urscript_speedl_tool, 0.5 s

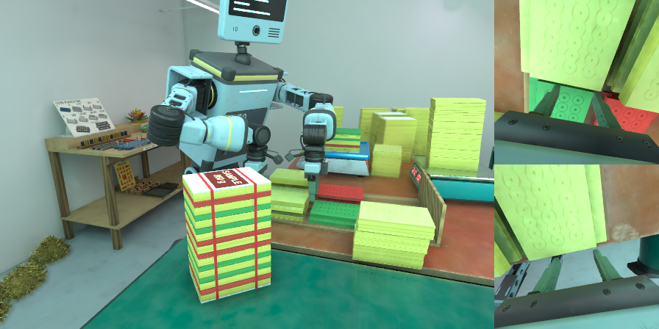R 25 395 1031, -2 100 1, -34 0 -94, 61. L 223 395 1006, 1 100 0, 35 0 94, 61. Base. Camera 464, 0 27 96, 100 2 0

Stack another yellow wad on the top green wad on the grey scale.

speedl(in_tool([0.039, 0.000, -0.004, 0.00, 0.00, 0.00]), a=5) # right
rq_move(113) # right
speedl(in_tool([0.038, 0.001, -0.004, 0.00, 0.00, 0.00]), a=5) # left
rq_move(113) # left
set_base([0.000, 0.000, 0.000])
